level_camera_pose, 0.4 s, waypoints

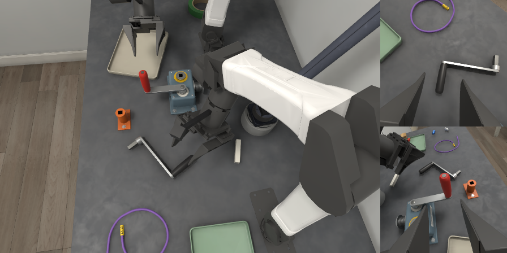R -102 466 426, 6 56 -83, -100 -1 -8, 55. L -1 518 167, -34 84 -42, -65 12 75, 60. Camera 1451, 3 91 41, 100 -3 0
R474616356506556417400499492055 L500630292466584458435512575060

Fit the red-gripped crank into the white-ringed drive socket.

done
